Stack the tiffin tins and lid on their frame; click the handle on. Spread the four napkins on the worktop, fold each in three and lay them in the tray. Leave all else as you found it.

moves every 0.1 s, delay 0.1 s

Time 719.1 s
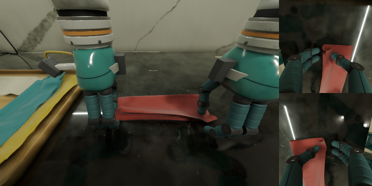C542 R537547275500600495501495400030t500476645i512523647m488523647e607464268 L482548280500600493495507600030t500524645i512477647m488477647e417451280 E500542

L500501500
R500501500
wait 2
Rt500504500i500495500m500496500 Lt500496500i500504500m500504500
R500500501i500494500m500495500 L500501501t500495500i500505500m500505500
R500500502t500504500m500495500 L500501502i500505500
R500501503t500504500i500494500m500495500 L500501502t500496500i500505500m500505500
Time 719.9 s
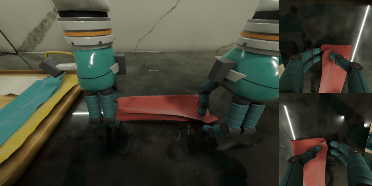C542 R537547275500600495501495400023t500479645i512519647m488520647e607464268 L482548280500600493495507600023t500520645i512480647m488480647e418451280 E500542

R500500503t500504500i500494500m500495500 L500500503t500496500i500505500m500505500
R500500502t500504500i500494500m500495500 L500501503t500496500i500505500m500505500
R500500503t500504500i500494499m500495500 L500501503t500496500i500505500m500505500
R500500503t500504500i500494499m500495500 L500500502t500496500i500505500m500505500
R500501503t500504500i500494500m500495500 L500501502t500496501i500505500m500505500
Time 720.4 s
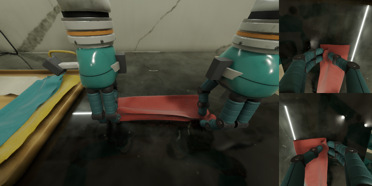C542 R537547276500600495501495400011t500484645i512512647m488513647e607464269 L482548282500600493495507600011t500515645i512486647m488486647e418451280 E500542

R500501503t500504500m500495500 L500501503t500496501i500505500m500505500
R500500503t500504500i500495500m500495500 L501501503t500496500i500506500m500505500
R500500503t500504501i500494500m500495500 L501501503t500495500i500506500m500505500
R500501502t500504501i500494500m500495500 L500501502t500495500i500507499m500505500
Rt500505500i500494499m500494499 Lt500495500i500507499m500506500
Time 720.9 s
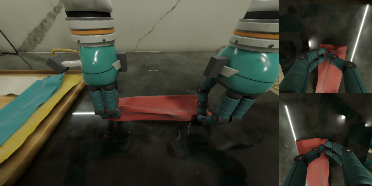C542 R539545281500600495500495400000t500490646i512506648m488507647e608462271 L484546287500600493496507600000t500508646i512493648m488493647e420449285 E500542

R500501501t500506499m500494499 L500501501t500496500i500507499m500507499
Rt500508496i500491496m500494497 Lt500494497i500507497m500506497
Rt500514493i500485493m500489495 Lt500487494i500512495m500512495
R500501500t500519490i500481491m500485493 Lt500481490i500517492m500516492
Rm500486493 Lt500480490i500518492m500517492
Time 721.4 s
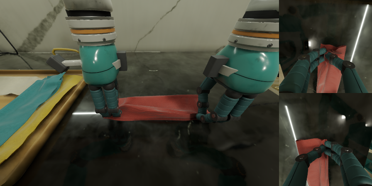C542 R539545281500600495500495400000t500492646i512505648m488503647e608462271 L484546287500600493496507600000t500507646i512494648m488494648e419449285 E500542

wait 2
Li500517491
R500500501 L500500500
R500498501 L500499500
R500496502 L500497501
R500494502501499500500 L500494501501501499500
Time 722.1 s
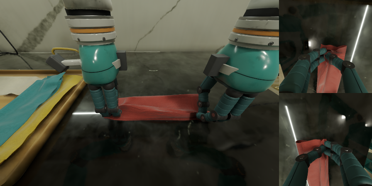C542 R537547278500600495501495400000t500493646i512505648m488502646e606464269 L482548284500600493495507600000t500507646i512495648m488494648e418451281 E500542

R500493503502499500500 L500492501502501499500
R500491503502500500500 L500491502502501500500
R500490503 L500490502502501500500
R500490504501500499500 L501490501502501500500
R500491504502500499500 L500491501502501500500
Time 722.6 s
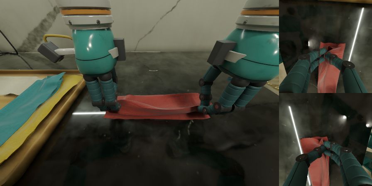C542 R537542280500600497501497400000t500493645i512503648m488502646e607461268 L482543285501600497497503600000t500507646i512495648m488494648e416448280 E500542

R500492503502500500500 L500492502502500500500
R500493502 L500494501502500500500
R500495502 L500496501
L500498501
R500499501
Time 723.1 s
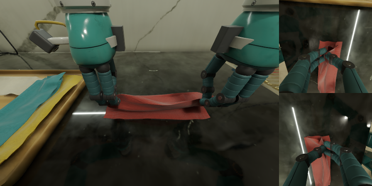C542 R537538282500600500502500400000t500493645i512503648m488502646e607459268 L482539285501600500498500600000t500507646i512495648m488494648e416445279 E500542

hold
hold
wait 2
R500498502 L500497501
R500494504 L500493502
R500490507 L500489504
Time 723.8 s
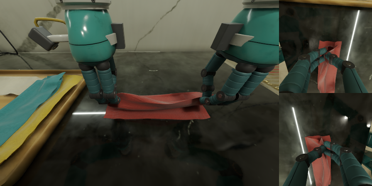C542 R537537283500600499502499400000t500493645i512503648m488502646e607458268 L482538286500600499498501600000t500507646i512495648m488494648e416445279 E500542

R499488508 L500486506500501500500
R499484511501500500500 L500482508
R500481513 L500479509
R500480513 L500477509501500500500
R500479513500500501500 L500477509
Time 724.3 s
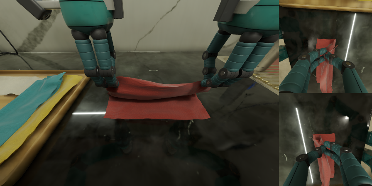C542 R537529288501600500502500400000t500493645i512503648m488502646e607454268 L482529290501600500499500600000t500507646i512495648m488494648e414441277 E500542

R500478512 L500478509e501487495
R500479510 L500478508500500501500
R499478509 L500477508
R500478508 L500478508
R500477507e497486499 L500477507
